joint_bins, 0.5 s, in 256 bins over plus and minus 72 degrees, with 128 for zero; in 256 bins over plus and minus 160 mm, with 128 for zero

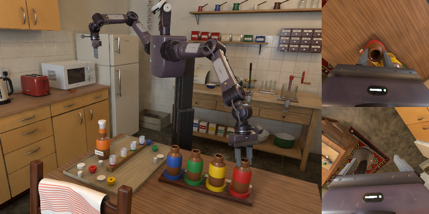R joints -26 142 29 92 -79 45 123, 488 -336 495, 0 0 -100, 0 -100 0, 110. L joints 65 109 -131 55 -22 26 -34, 5 846 163, 2 27 -96, 100 -7 0, 40. Torso joints 846. Base. Camera 613 1502 646, -33 -90 -29, -94 33 3

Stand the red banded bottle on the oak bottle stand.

128 128 128 128 128 128 128 255 132 128 124 128 128 125 128 69 128 128 128 128
